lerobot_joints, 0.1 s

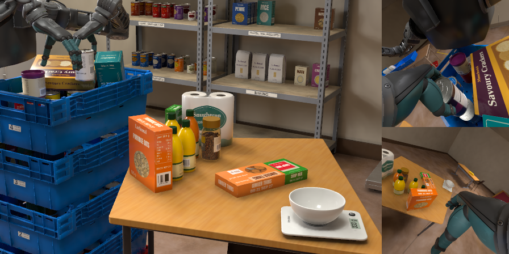R joints 40 72 -13 134 71 -96 46, 432 -308 394, 0 0 -100, 100 0 0, 96, tips 15 -12 123, 21 106 124, 4 106 125, -13 107 122. L joints 68 51 -56 131 119 -88 -48, 289 103 334, 0 0 -100, 62 78 0, 61, tips 16 -11 125, 21 -86 125, 3 -87 125, -13 -79 122. Torso joints 352. Base. Camera 1292 -1777 717, -28 91 -30, 95 30 1
{"right_j1.pos": 40.4, "right_j2.pos": 71.7, "right_j3.pos": -12.8, "right_j4.pos": 134.4, "right_j5.pos": 70.5, "right_j6.pos": -96.4, "right_j7.pos": 45.9, "right_grip.pos": 100, "right_thumb_x.pos": 14.9, "right_thumb_y.pos": -12.0, "right_thumb_z.pos": 123.1, "right_index_x.pos": 21.1, "right_index_y.pos": 105.6, "right_index_z.pos": 124.2, "right_middle_x.pos": 3.9, "right_middle_y.pos": 106.3, "right_middle_z.pos": 125.3, "right_ring_x.pos": -12.5, "right_ring_y.pos": 106.7, "right_ring_z.pos": 121.6, "left_j1.pos": 67.5, "left_j2.pos": 50.9, "left_j3.pos": -55.6, "left_j4.pos": 130.6, "left_j5.pos": 118.6, "left_j6.pos": -87.6, "left_j7.pos": -48.0, "left_grip.pos": 63, "left_thumb_x.pos": 16.1, "left_thumb_y.pos": -10.6, "left_thumb_z.pos": 124.7, "left_index_x.pos": 21.1, "left_index_y.pos": -85.7, "left_index_z.pos": 125.4, "left_middle_x.pos": 3.2, "left_middle_y.pos": -86.6, "left_middle_z.pos": 125.4, "left_ring_x.pos": -13.2, "left_ring_y.pos": -79.3, "left_ring_z.pos": 121.7, "t1.pos": 351.7, "forward.pos": 0.0, "left.pos": 0.0, "turn_left.pos": 0.0}

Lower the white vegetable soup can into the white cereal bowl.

{"right_j1.pos": 40.3, "right_j2.pos": 71.7, "right_j3.pos": -12.8, "right_j4.pos": 134.4, "right_j5.pos": 70.5, "right_j6.pos": -96.3, "right_j7.pos": 45.9, "right_grip.pos": 100, "right_thumb_x.pos": 14.9, "right_thumb_y.pos": -12.0, "right_thumb_z.pos": 123.1, "right_index_x.pos": 21.1, "right_index_y.pos": 105.6, "right_index_z.pos": 124.2, "right_middle_x.pos": 3.9, "right_middle_y.pos": 106.3, "right_middle_z.pos": 125.3, "right_ring_x.pos": -12.6, "right_ring_y.pos": 106.7, "right_ring_z.pos": 121.6, "left_j1.pos": 71.7, "left_j2.pos": 48.8, "left_j3.pos": -52.7, "left_j4.pos": 128.6, "left_j5.pos": 123.2, "left_j6.pos": -90.4, "left_j7.pos": -44.8, "left_grip.pos": 48, "left_thumb_x.pos": 20.2, "left_thumb_y.pos": -64.7, "left_thumb_z.pos": 104.1, "left_index_x.pos": 20.1, "left_index_y.pos": -49.9, "left_index_z.pos": 117.5, "left_middle_x.pos": 4.4, "left_middle_y.pos": -65.5, "left_middle_z.pos": 120.5, "left_ring_x.pos": -12.6, "left_ring_y.pos": -73.0, "left_ring_z.pos": 120.8, "t1.pos": 351.8, "forward.pos": 0.2, "left.pos": -0.1, "turn_left.pos": 0.0}
